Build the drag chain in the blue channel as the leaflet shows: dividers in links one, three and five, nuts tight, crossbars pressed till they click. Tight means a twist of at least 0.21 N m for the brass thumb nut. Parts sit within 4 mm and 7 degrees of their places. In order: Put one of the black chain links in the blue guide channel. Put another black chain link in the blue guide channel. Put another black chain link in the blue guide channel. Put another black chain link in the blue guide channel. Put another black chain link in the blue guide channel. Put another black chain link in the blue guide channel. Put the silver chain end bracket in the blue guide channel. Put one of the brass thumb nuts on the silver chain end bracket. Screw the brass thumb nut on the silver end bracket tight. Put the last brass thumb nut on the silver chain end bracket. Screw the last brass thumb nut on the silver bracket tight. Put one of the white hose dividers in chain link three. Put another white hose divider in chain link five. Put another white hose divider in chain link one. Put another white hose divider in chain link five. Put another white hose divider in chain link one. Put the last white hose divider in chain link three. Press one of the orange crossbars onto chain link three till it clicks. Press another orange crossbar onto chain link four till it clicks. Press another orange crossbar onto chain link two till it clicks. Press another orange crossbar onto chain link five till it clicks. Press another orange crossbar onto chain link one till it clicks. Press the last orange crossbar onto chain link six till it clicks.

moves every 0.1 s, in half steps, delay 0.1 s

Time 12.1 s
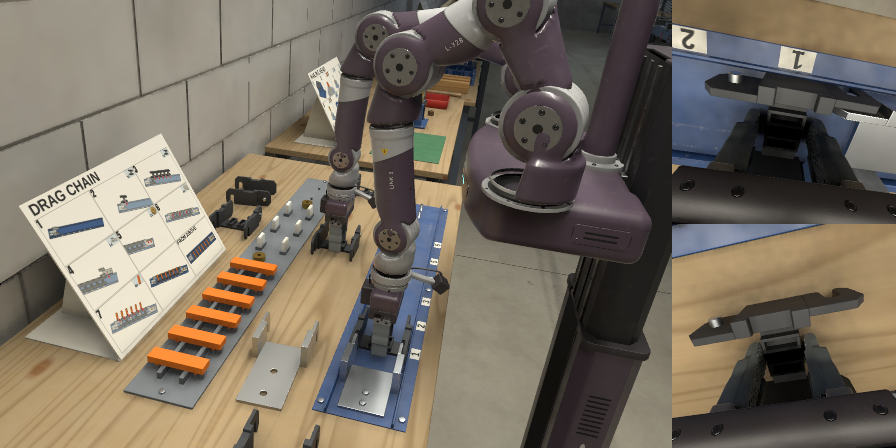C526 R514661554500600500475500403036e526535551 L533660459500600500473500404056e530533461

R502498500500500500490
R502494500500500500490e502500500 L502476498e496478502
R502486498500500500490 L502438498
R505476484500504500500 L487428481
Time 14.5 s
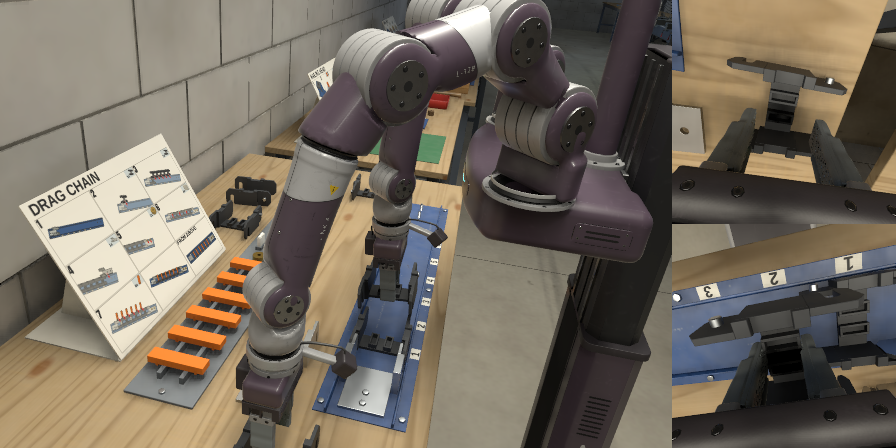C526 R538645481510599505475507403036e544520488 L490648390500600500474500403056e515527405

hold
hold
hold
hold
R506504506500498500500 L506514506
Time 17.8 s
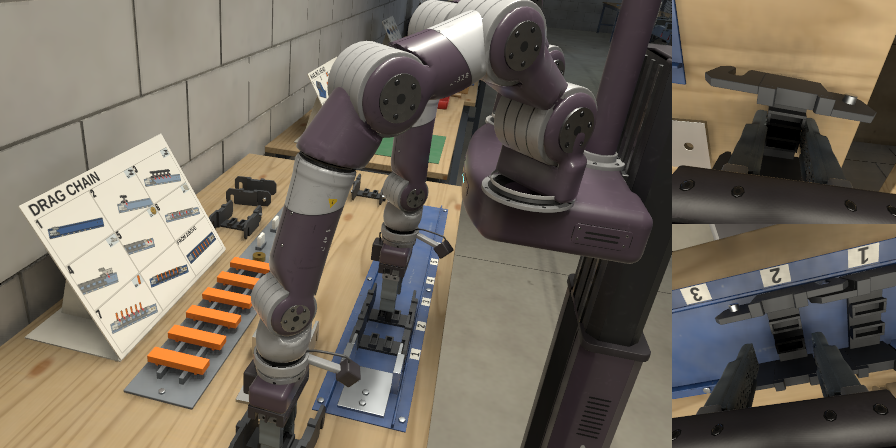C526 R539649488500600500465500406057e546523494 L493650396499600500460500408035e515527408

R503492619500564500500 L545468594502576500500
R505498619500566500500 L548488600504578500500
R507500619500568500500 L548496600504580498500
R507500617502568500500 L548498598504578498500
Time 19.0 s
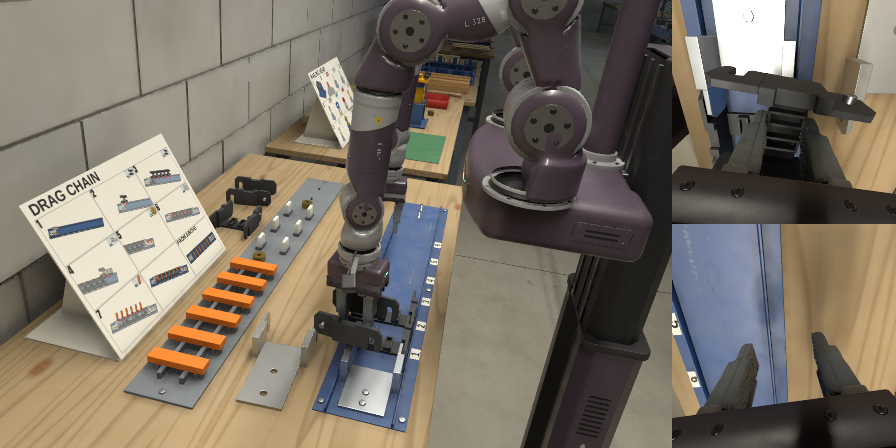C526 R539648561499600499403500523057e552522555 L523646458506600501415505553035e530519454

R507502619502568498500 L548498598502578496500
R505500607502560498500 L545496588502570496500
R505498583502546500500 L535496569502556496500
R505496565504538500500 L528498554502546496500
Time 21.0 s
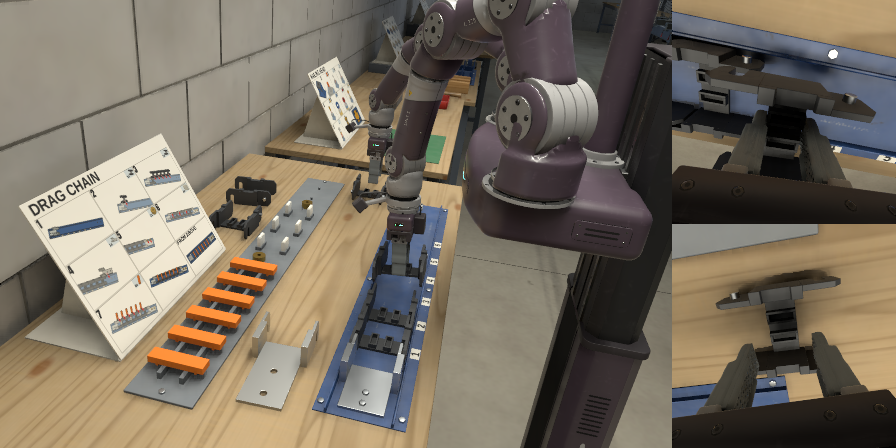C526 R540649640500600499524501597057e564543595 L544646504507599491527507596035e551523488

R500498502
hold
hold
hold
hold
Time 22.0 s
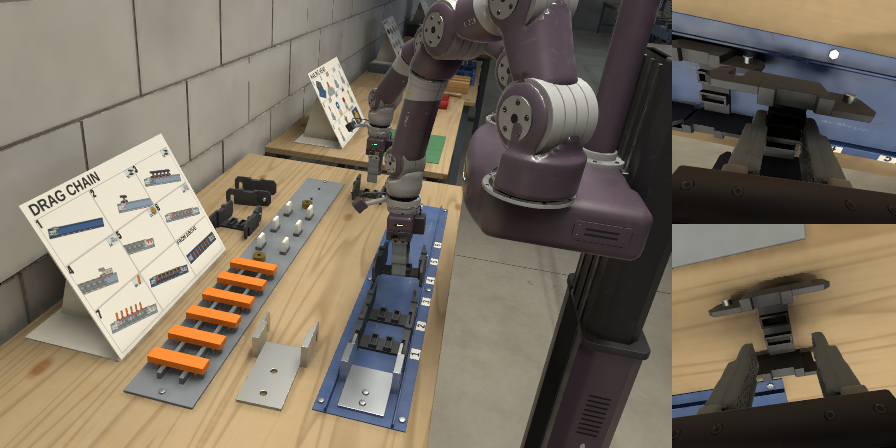C526 R540648640500600500525500597057e564543595 L544646504507599491527507596035e551523488

R495500492 L494504496
R489508485 L489508491500500502500
R493526487 L491512491
R498544494 L498514496
R502554498 L504510498
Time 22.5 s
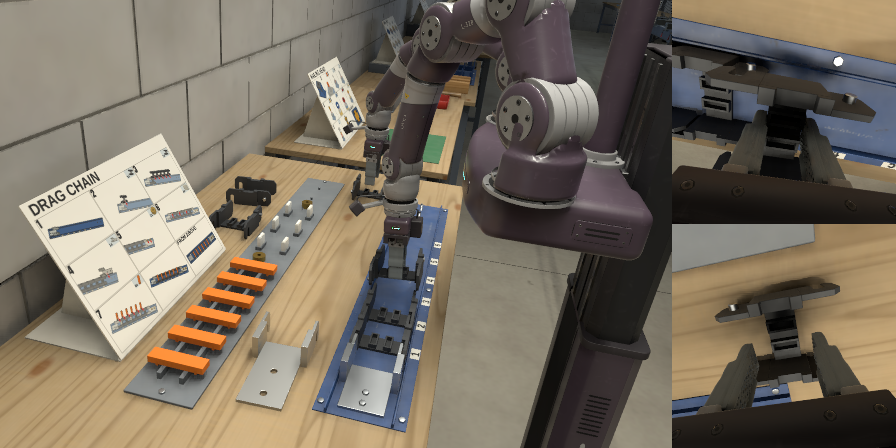C526 R538653638500600500525500597057e563548595 L543648503506599491526507596035e550526488

R502550498500502502500 L508502499
R502530498 L506504496506500504500
L502512496511500509500
L500518496513500509500
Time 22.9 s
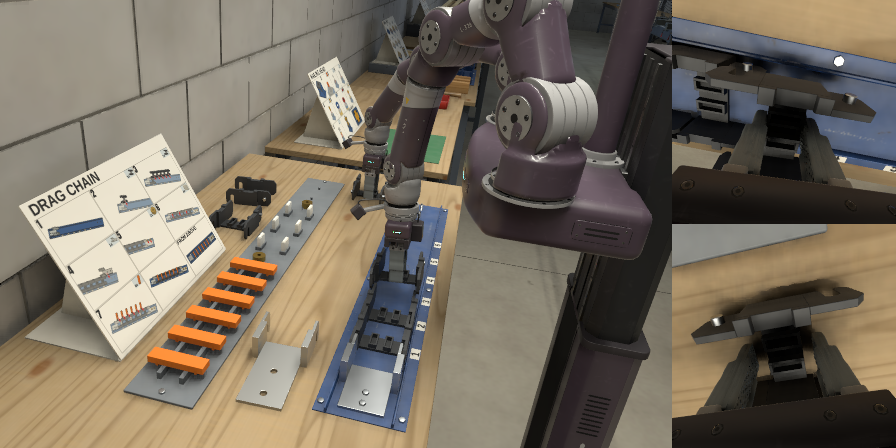C526 R538662638500600500526500597057e563555595 L543650503504600493526505596035e551527488

L498524498511500507500
L500530498
L500532498
L500526498
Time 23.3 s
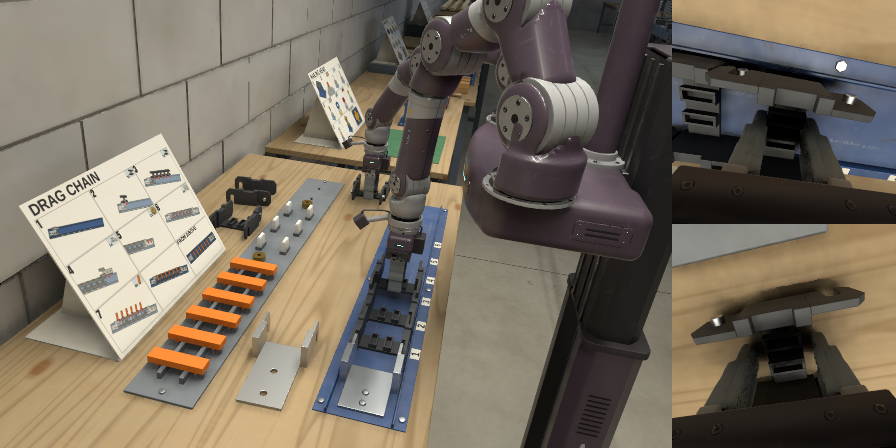C526 R538661638500600500526500597057e563555595 L543657503500600499526501597035e551532489

L500518498
L502508498
hold
hold
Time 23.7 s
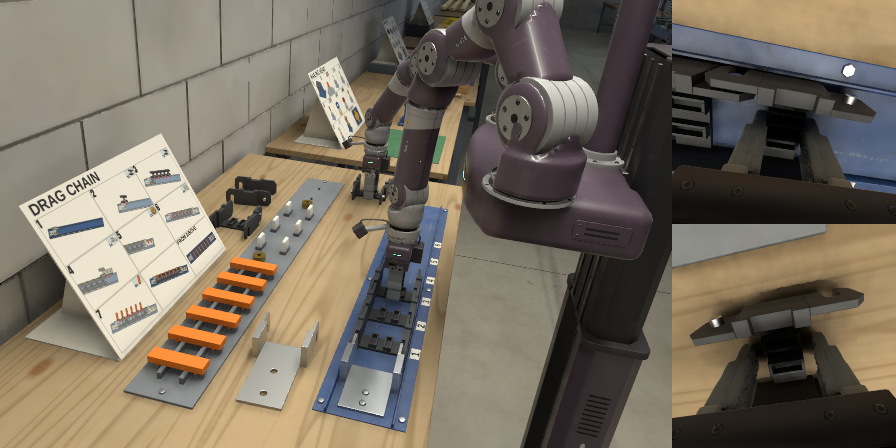C526 R538661638500600500526500597057e563555595 L543660503500600499526501597035e550535489

hold
R502498498500500500460 L500502498502500500521
R502498498500500500460
R500496496500500500464
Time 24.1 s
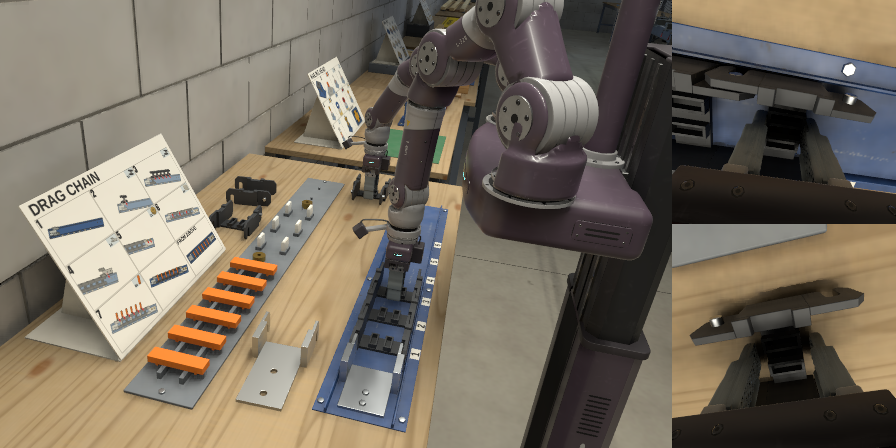C526 R538662638500600500526500597035e563555595 L543660503500600500526500597055e550535489

R500496496
R502490498 L502474498
R502480498 L502432498
R501470482500488500500 L489420491500482500500
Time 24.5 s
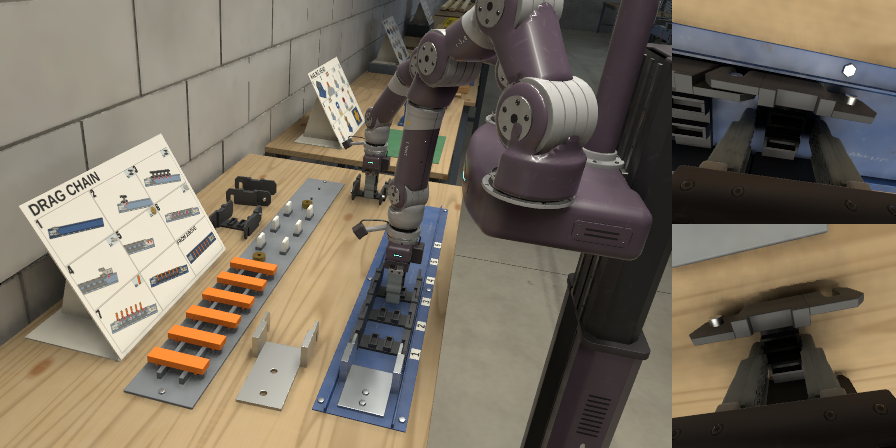C526 R538661638500600500526500597036e563554595 L543657503500600500526500597056e551529488

R504466454500468500500 L465446481498450500500
R506468424500446502500 L448476472498424500500
R506476402498426502500 L440490471500412500500
R509484388498414502500 L440494471500406500500e466500471
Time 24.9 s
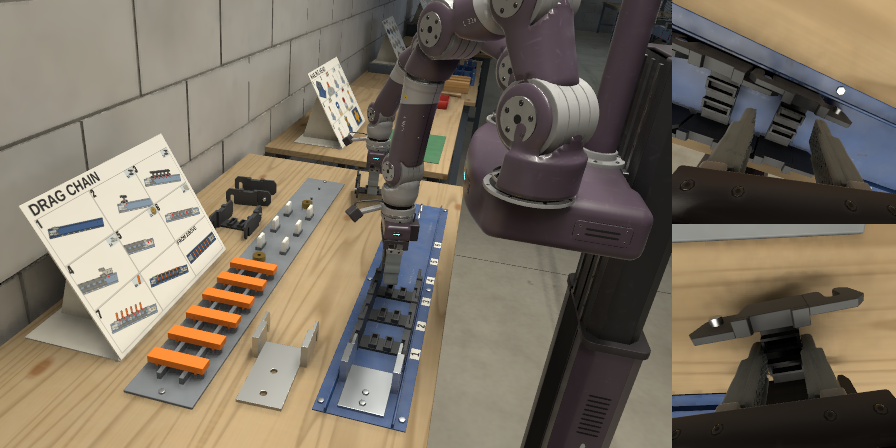C526 R539655627499600500498500600036e562540590 L535647499500600500487500599056e545523482

R511488385496410500500 L440494471498406500500
R511488385496410500500 L442494473500408502500
R509488382496410502500 L442496471500406502500
R509488382496410502500 L440496471500406500500
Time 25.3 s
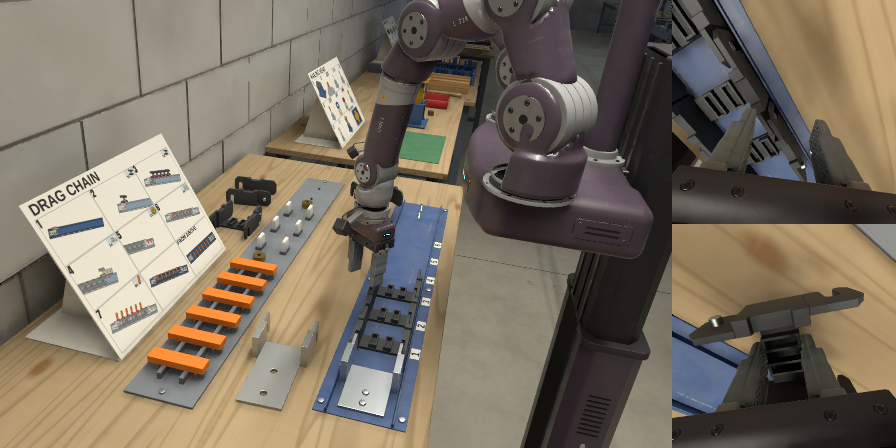C526 R541653604499600498437500578036e559530581 L523646494500600500428500569056e538523477

R511488385496410500500 L440498471500406500500
R511488385496410500500 L440498471498406500500
R511488385496410500500 L442496471498408500500
R511488385496410498500 L442494473500408502500
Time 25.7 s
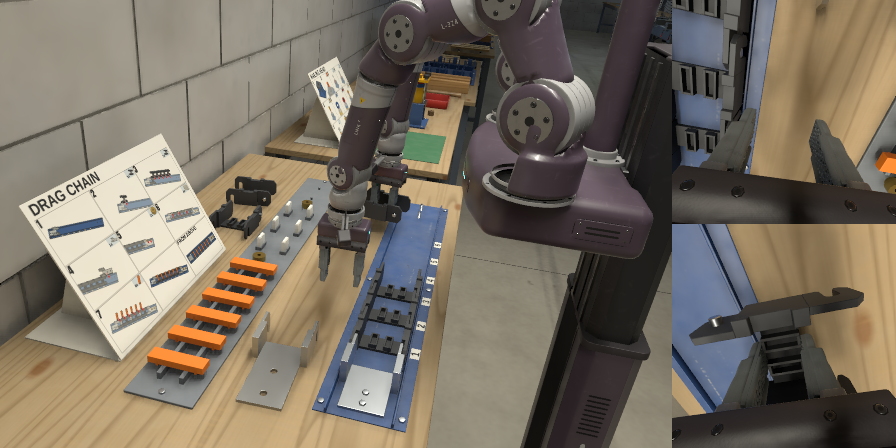C526 R543650580500600496403501523036e556525569 L510646489501600500400501507056e530524472

R511488383496410498500 L442496471500406502500
R511488385496410498500 L442496471500408502500
R511490387496410498500 L442496471500408500500e474512476
R511490387496410498500 L442496473500408500500e476514476
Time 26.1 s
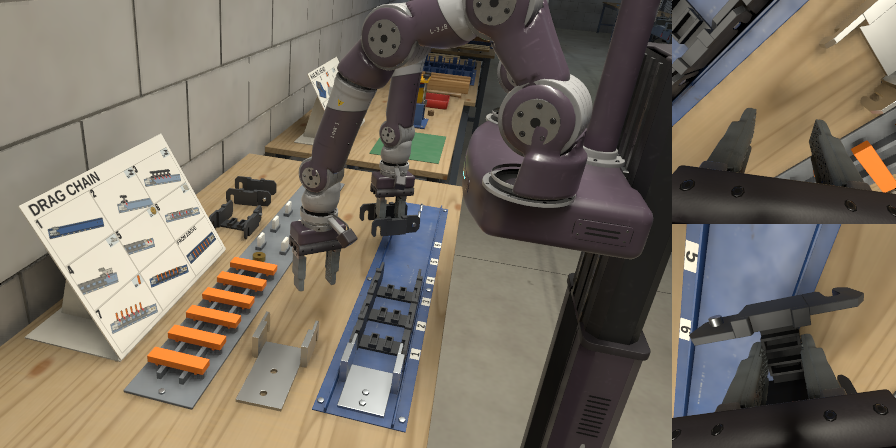C526 R545648556505600496409503459036e551521552 L498645483500600500418500442056e524526467

R511488387496410498500 L442496473500408500500e474514478
R511486393496416496500 L448496476498416500500e475512482
R508488404498424496500 L454496478498424502500e479514484
R506492426498440498500e508496430 L463498483500442502500
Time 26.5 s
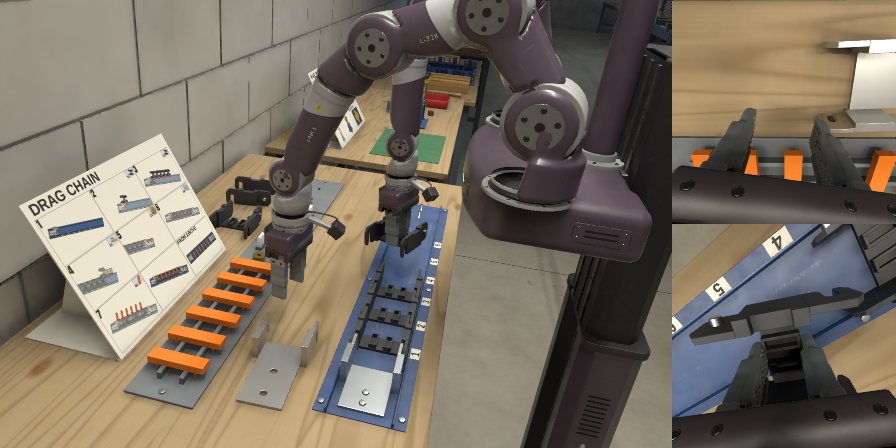C526 R548646533508600499451503413036e549519531 L485645478501600500470500405056e519529463

R504494452498458500500e516498455 L477498488500460502500
R504496474498476500500e510500477 L488498495500476500500
Re503500492
R500498498500498500500
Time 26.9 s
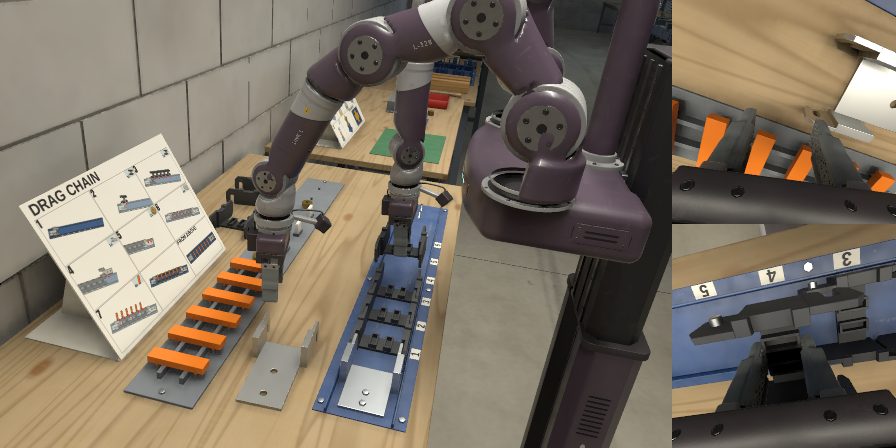C526 R549645524509600501475503403036e550519525 L481645476501600500496500400056e517530462

hold
hold
hold
R502498500
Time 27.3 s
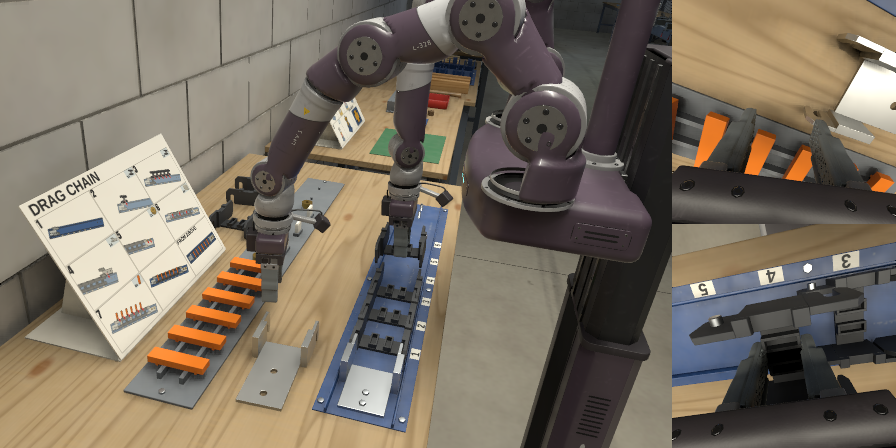C526 R549645524509600501476503403036e550519525 L481645476500600500496500400056e517530462

hold
L502498500
hold
L502496500
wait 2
R506502504
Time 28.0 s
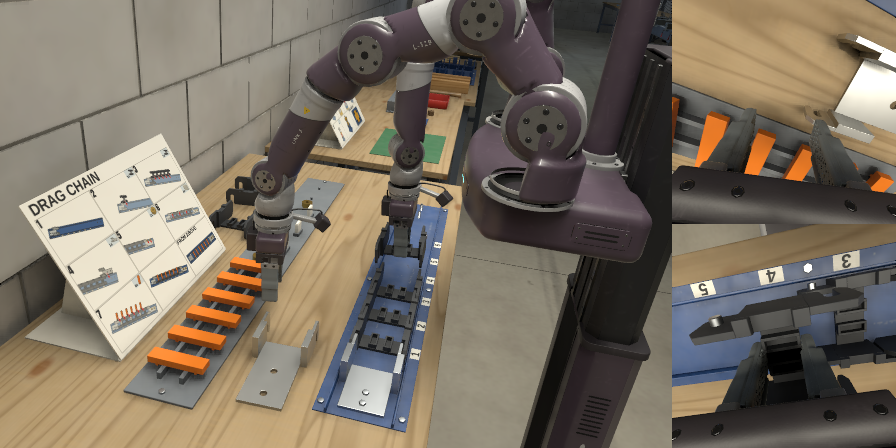C526 R548645524509600501476503403036e550519525 L481645476500600500496500400056e517530462

R509508509 L502500500
R509512507500502498500
R506514500
R506508498
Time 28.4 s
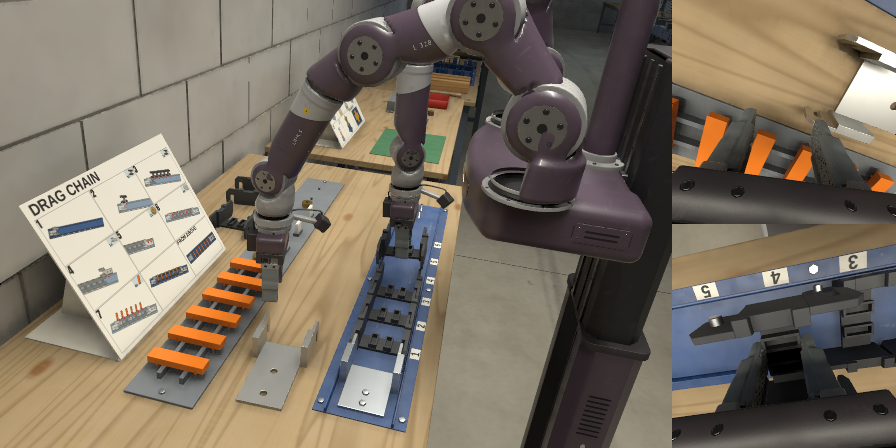C526 R550648525510600501475503403036e549521525 L481645476500600500496500400056e517530462

R508504497
R506508498500500506500
R502516500499500512500
R500524500499500514500
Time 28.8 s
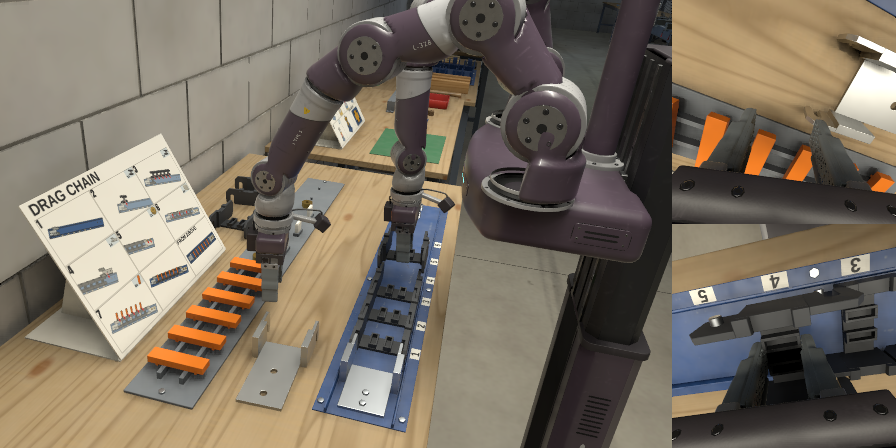C526 R550650525507600501475502403036e550524525 L481645476500600500496500400056e517530462

R500530500499500512500 L502498500
R500534500499500508500
R502532500
R502526500
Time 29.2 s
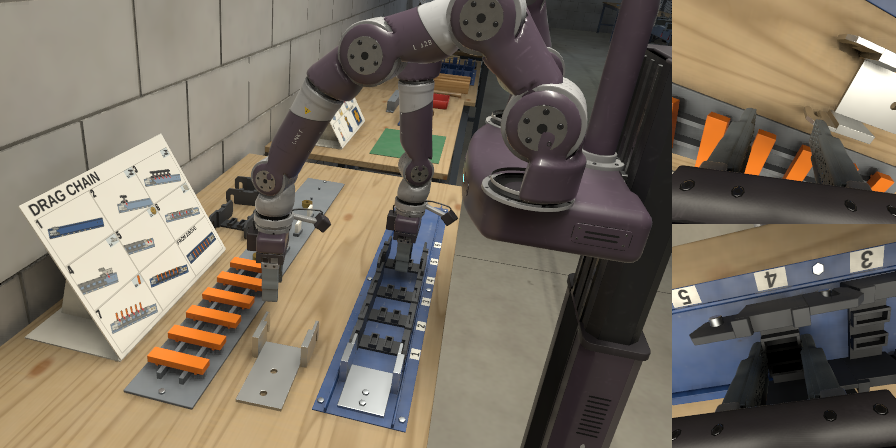C526 R550657525501600500475500403036e549531525 L481645476500600500496500400056e517530462

R502518500
R504508498
R502502498
hold
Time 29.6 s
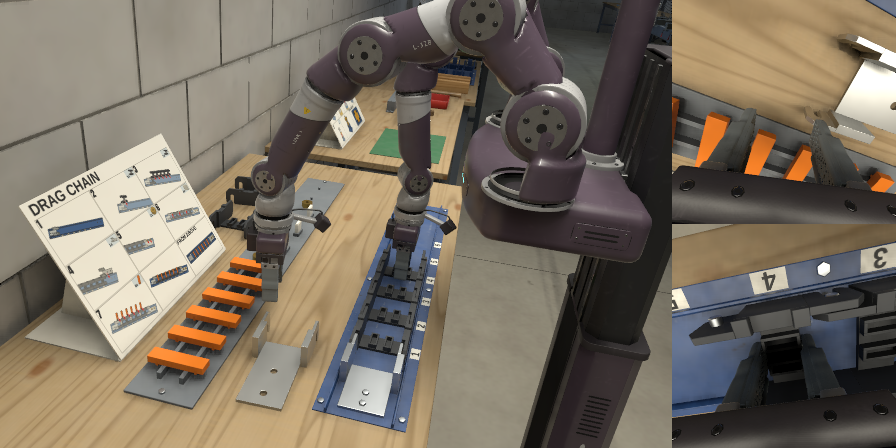C526 R550660525500600500475500403036e548533525 L481645476500600500496500400056e517530462

hold
R502502500500500500521
hold
hold
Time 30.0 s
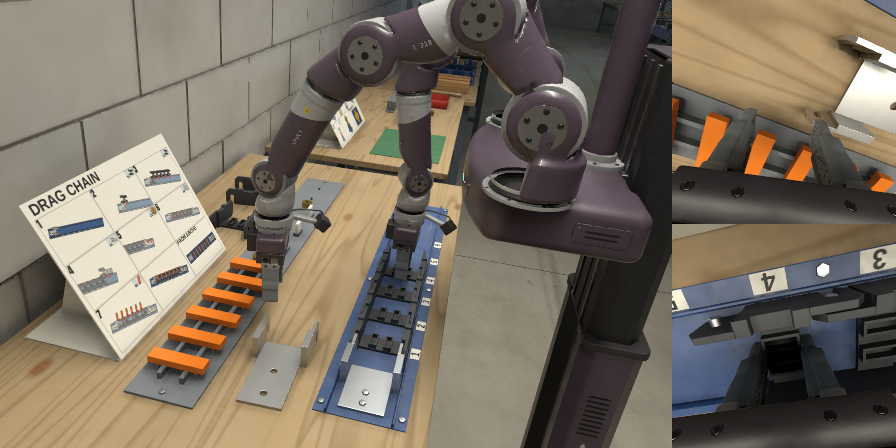C526 R550661525500600500475500403057e548534525 L481645476500600500496500400056e517530462

hold
R502476500
R502438500
R481422509500508500500
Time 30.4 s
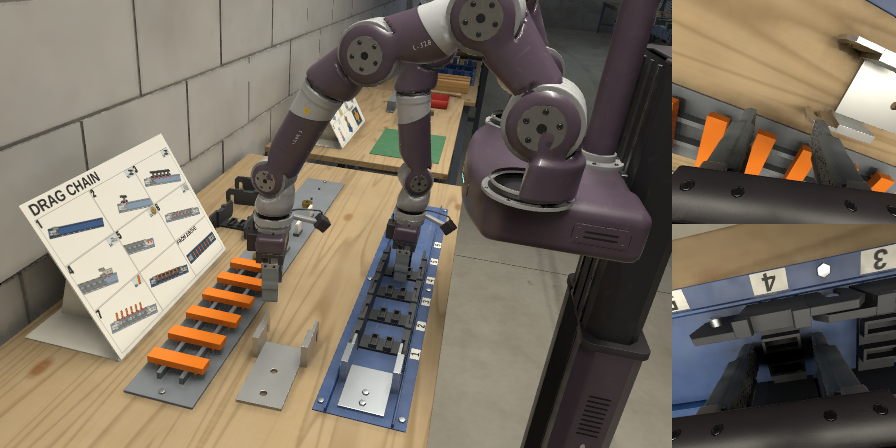C526 R550657525500600500475500403057e549528525 L481645476500600500496500400056e517530462

R446438524500526500500
R415462537500542500500
R398482546500552500500
R394494548500556500500
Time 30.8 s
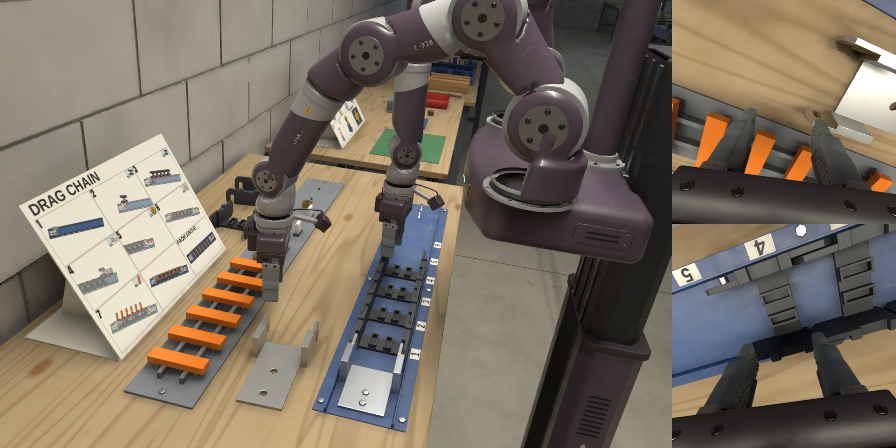C526 R537646530500600500455500411057e547520532 L481645476500600500496500400056e517530462

R396496548500556500500
R396496548500556500500
R398496546502556500500
R398496546502556502500
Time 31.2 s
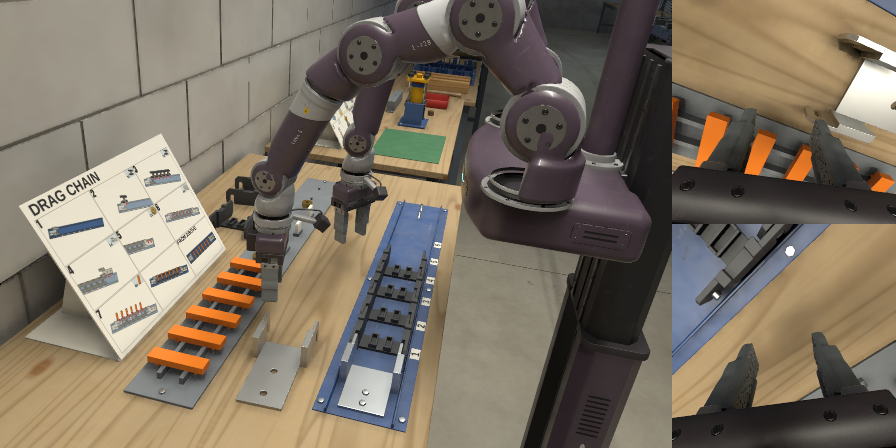C526 R515646540501600499423500437057e540525538 L481645476500600500496500400056e517530462

R396496548502556502500
R394496548502556502500
R396496546502556502500
R400496544500554502500
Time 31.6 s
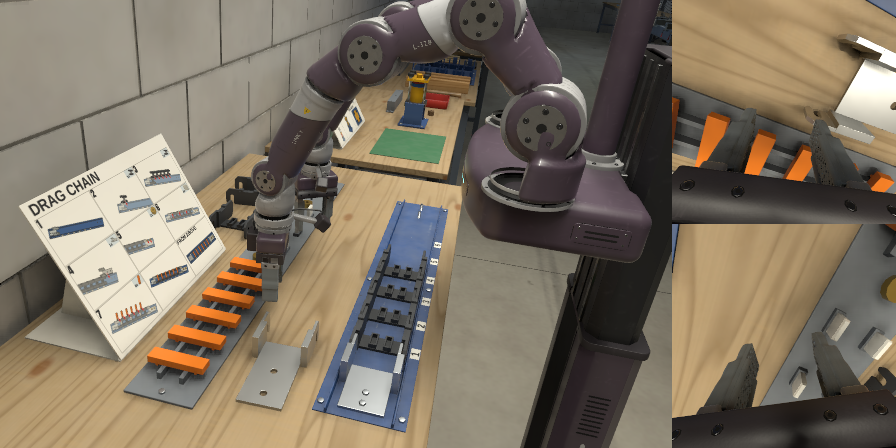C526 R492646550501600500404501473057e532534543 L481645476500600500496500400056e517530462

R411496539500548502500
R431496531502536502500
R454496522502526502500
R473498512502516502500
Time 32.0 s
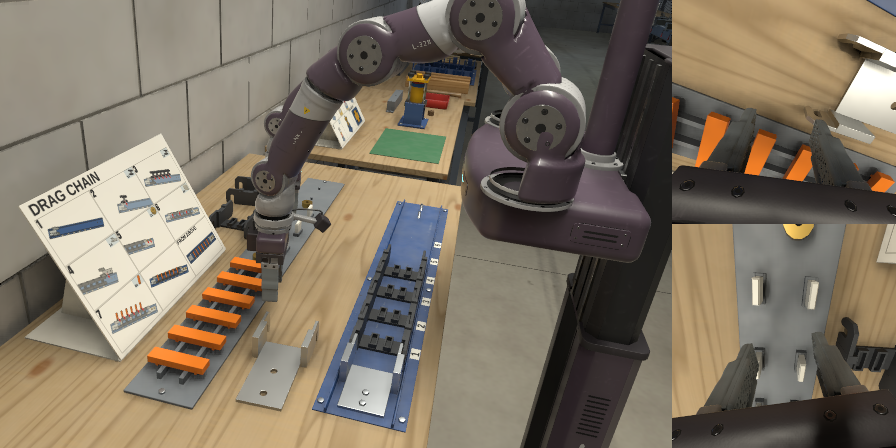C526 R475645557501600500400501504057e527545547 L481645476500600500496500400056e517530462

hold
hold
hold
R502498500
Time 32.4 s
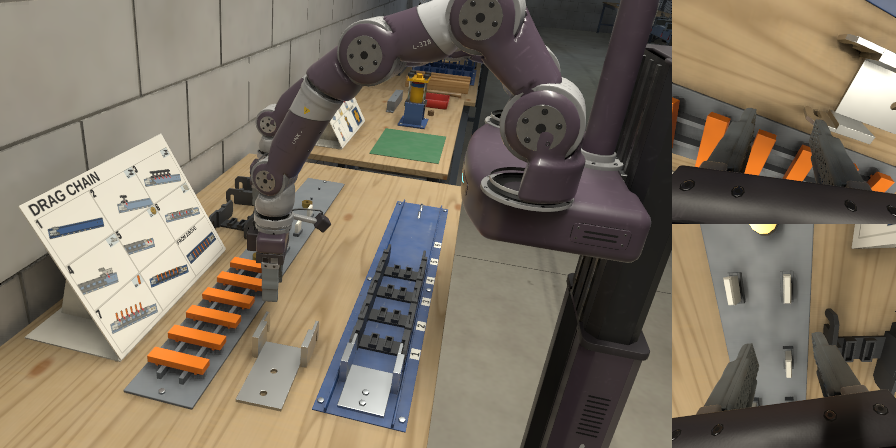C526 R472645558500600500400500509057e526546547 L481645476500600500496500400056e517530462

hold
B504494500
B510485500
B517474500
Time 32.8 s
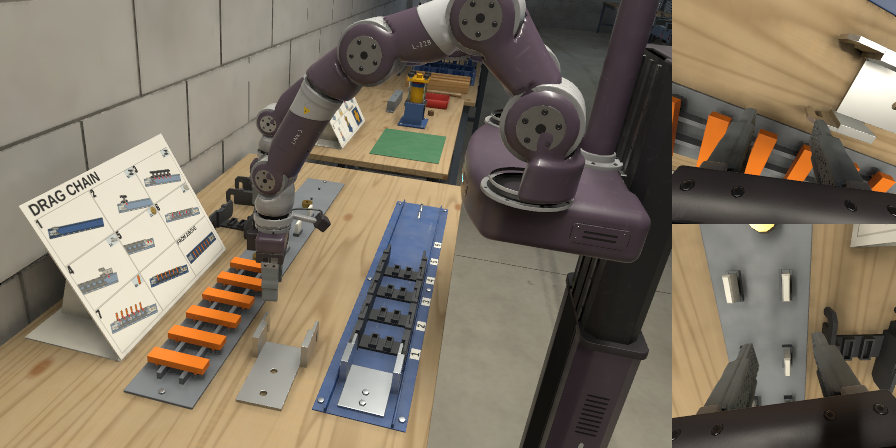C526 R471645560500600501400500509057e525546550 L480645478500600501496501400056e516530465

B523464499
B528455499
B531450499
B534446499
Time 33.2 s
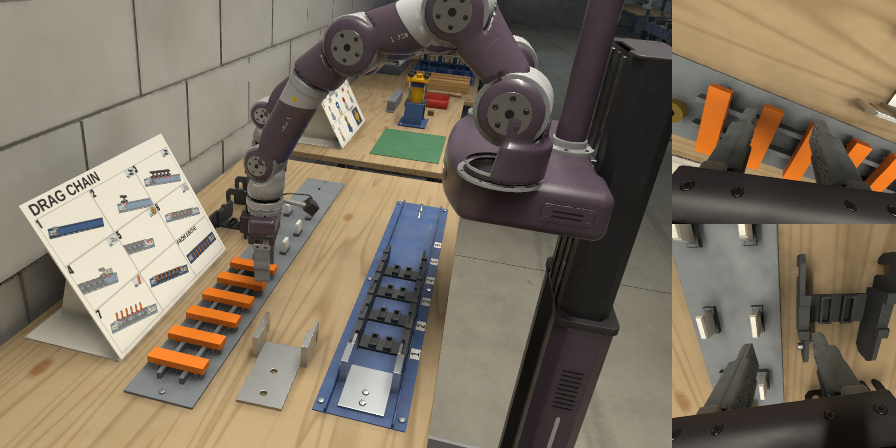C526 R465646582500600500400500509057e519546570 L473645500500600500495500400056e510530486

B535445499
B534446499
B531450499
B527457499
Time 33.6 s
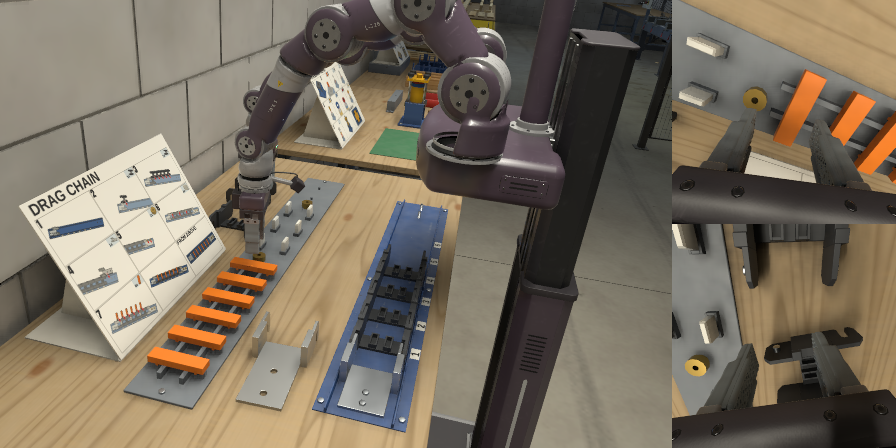C526 R457646608500600500400500510057e512546595 L465645526500600500495500400056e502530511

B523464499
B516474499
B509485499
hold
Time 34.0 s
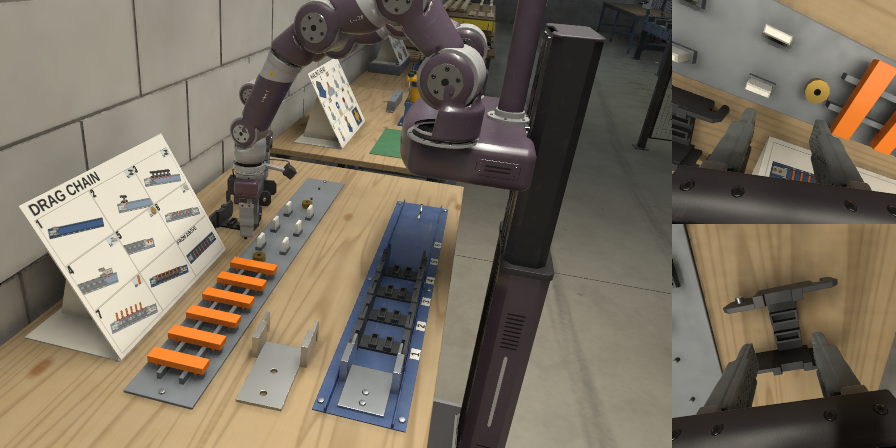C526 R453646622500600500400501510057e508545609 L461645539500600499495499400056e498530524

hold
hold
hold
hold
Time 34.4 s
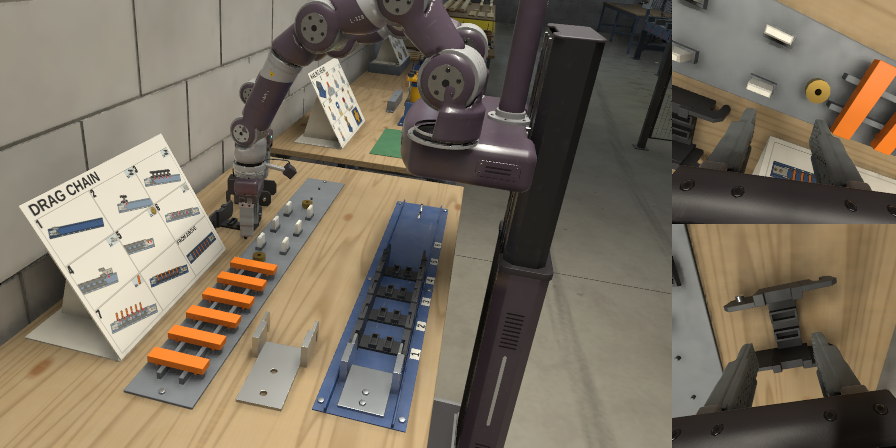C526 R454645621500600500400500510057e508546609 L462645538500600500495500400056e498530524

R502500502
hold
hold
R501500490
